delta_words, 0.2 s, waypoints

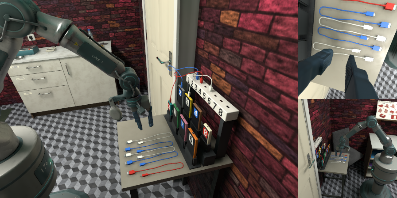R -63 514 604, 14 99 2, -98 14 -13, 33. Base. Camera 1360, -3 52 85, 100 6 0

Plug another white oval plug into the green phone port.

R left 26 down 46 near 13 tipnear 2 ccw 10 tipleft 10 B500500500
